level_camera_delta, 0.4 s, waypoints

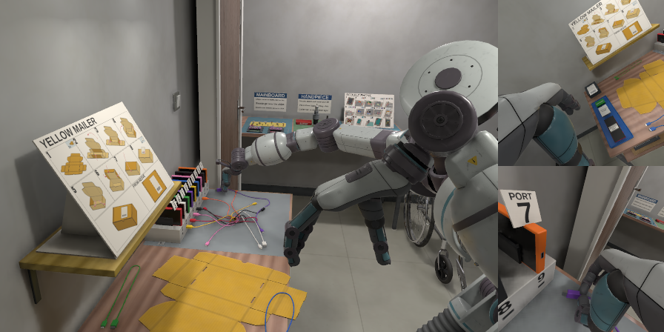R -119 817 1835, -24 97 -4, -11 2 99, 0, tips 23 48 134, 28 68 137, 9 55 80. L 152 346 539, 0 100 0, 100 0 -8, 119, tips 21 14 152, 30 -130 154, 6 -130 154. Base. Camera 825, 1 35 94, 100 -2 0

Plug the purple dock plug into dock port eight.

R501480500t505525484i506474480m500501498 L501500500 B500500500
